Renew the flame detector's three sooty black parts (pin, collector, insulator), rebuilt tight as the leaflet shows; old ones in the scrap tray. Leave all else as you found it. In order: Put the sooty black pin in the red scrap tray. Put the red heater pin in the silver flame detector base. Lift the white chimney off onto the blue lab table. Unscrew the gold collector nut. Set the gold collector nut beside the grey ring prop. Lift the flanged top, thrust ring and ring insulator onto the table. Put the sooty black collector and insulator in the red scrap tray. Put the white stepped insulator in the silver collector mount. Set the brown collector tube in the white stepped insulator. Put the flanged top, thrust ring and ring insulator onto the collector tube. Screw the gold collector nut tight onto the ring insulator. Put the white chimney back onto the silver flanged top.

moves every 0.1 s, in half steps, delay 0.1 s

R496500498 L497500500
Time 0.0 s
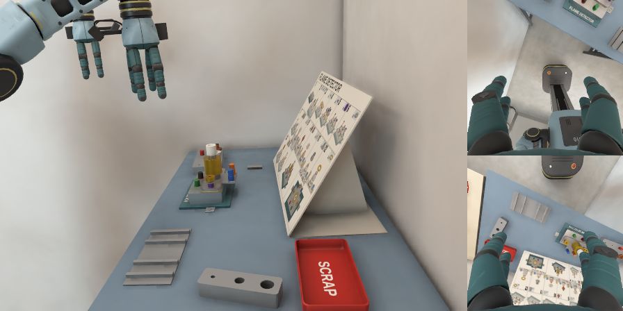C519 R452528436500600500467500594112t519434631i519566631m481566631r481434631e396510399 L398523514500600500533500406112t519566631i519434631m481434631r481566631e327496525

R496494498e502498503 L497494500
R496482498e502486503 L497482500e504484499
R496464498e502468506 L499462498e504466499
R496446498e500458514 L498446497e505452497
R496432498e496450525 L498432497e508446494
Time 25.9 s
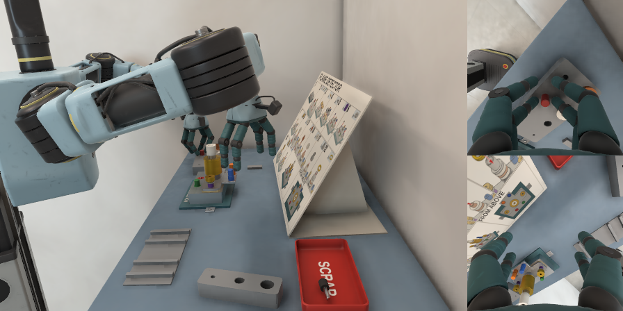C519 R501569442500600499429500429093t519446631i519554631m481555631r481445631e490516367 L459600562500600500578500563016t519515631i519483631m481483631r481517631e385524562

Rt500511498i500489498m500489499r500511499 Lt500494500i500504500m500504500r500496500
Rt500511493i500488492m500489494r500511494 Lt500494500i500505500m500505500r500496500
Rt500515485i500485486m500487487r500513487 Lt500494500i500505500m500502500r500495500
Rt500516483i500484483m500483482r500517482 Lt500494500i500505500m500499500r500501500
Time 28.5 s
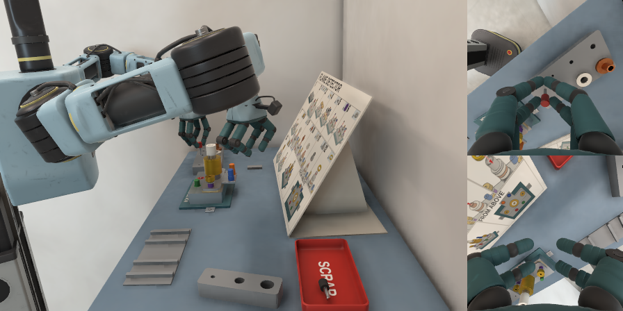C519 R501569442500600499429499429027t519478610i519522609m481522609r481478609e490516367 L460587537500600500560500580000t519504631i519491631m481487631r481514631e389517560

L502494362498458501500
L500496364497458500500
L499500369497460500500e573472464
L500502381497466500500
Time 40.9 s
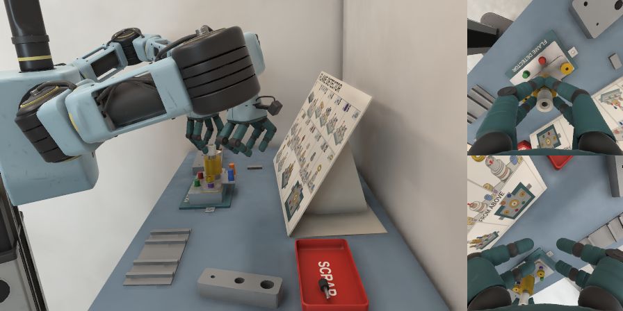C519 R501569442500600500429500429027t519478610i519522609m481522609r481478609e490516367 L473576492501600501571499571000t519506630i519493631m481480631r481519631e418508543

L496480498
L495470493
L492470481500506500500i500503499
L485482464500516500500
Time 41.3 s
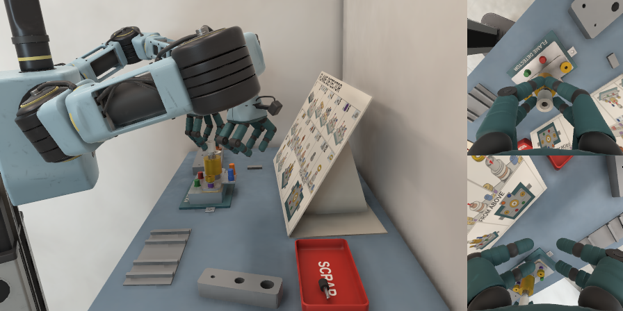C519 R501569442500600499429500429027t519478610i519522609m481522609r481478609e490516367 L473573491501600501571499570000t519506630i519493631m481480631r481519631e417507543

L479500446500528500500i500503498
L474516435500538500500
L472526429500544500500
L472534429498546501500
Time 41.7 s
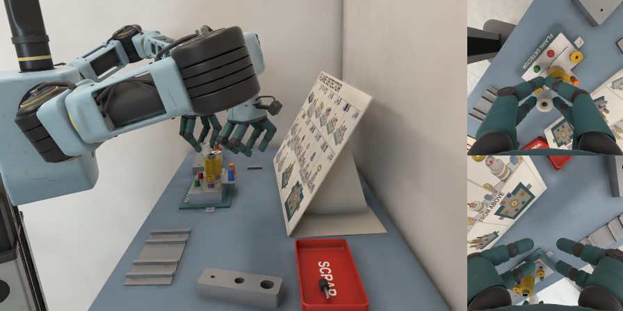C519 R501569442500600499429500429027t519478610i519522609m481522609r481478609e490516367 L470574482501600501583499556000t519506630i519492630m481480631r481519631e421507540

L474538431498548501500e534510469
L475542432498548501500
L474546435500548500500
L474548438500548500500
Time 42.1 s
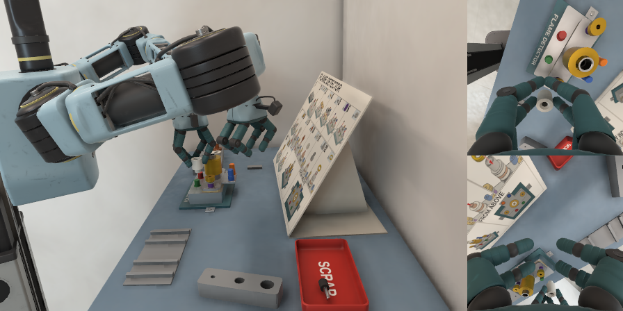C519 R501569442500600499429500429027t519478610i519522609m481522609r481478609e490516367 L466581471500600501595500532000t519506630i519492630m481480631r481519631e427509534

L476552441499548498500
L478558447499548498500
L483566458499546498500
L489572474500540500500
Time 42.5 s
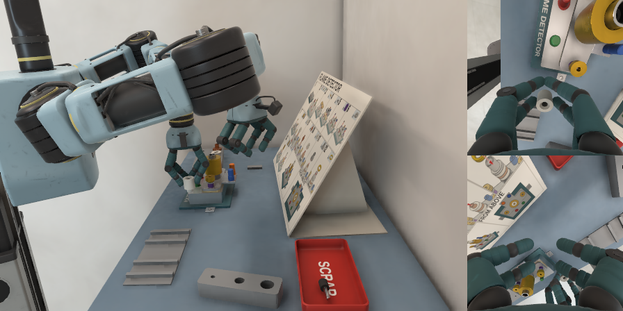C519 R501569442500600500429500429027t519478610i519522609m481522609r481478609e490516367 L462590462501600501600499505000t519506630i519492630m481480631r481519631e433513528

L494570487500530500500
L495564496500518500500
L496548501
L498532501i500504499
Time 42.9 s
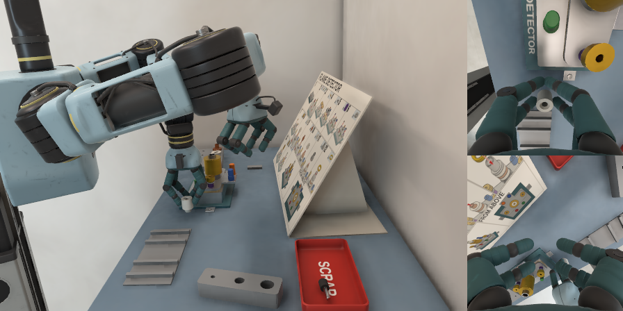C519 R501570442500600500429500429027t519478610i519522609m481522609r481478609e490516367 L462601460500600501600500492000t519506630i519492630m481480631r481519631e436519526

L498518501
hold
hold
hold
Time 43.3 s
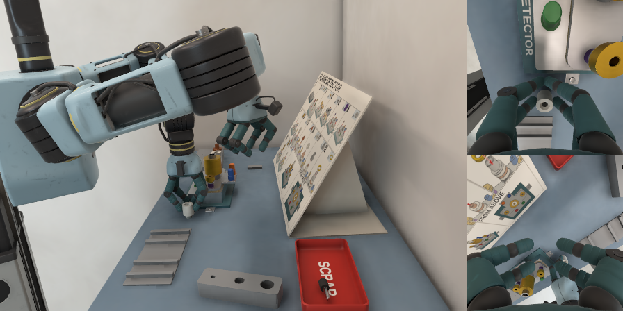C519 R501569442500600500429500429027t519478610i519522609m481522609r481478609e490516367 L462603460501600501600499492000t519506630i519492631m481480631r481519631e436520526

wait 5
Lt500499500i500502499m500504499
Lt500507501i500495500m500500499r500501500
Lt500518501i500483501m500494500r500507500
Lt500523500i500479500m500490500r500510500
Li500482500r500509500
hold
